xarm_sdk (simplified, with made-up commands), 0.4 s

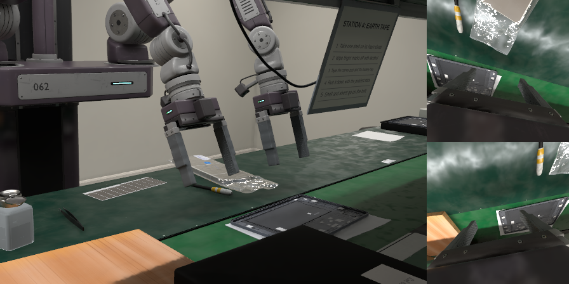R 526 40 85, 45 2 -89, -5 100 0, 110. L 524 284 84, 33 2 -94, -6 100 0, 110. Camera 1165 -596 332, -69 69 -20, 70 71 3
right.set_servo_cartesian([526.0, 40.0, 84.6, -179.8, 27.0, -177.1])
right.set_gripper_position(847)
left.set_servo_cartesian([523.6, 284.0, 84.3, -179.9, 19.2, -176.7])
left.set_gripper_position(847)

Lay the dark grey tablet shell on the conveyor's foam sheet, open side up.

finish()
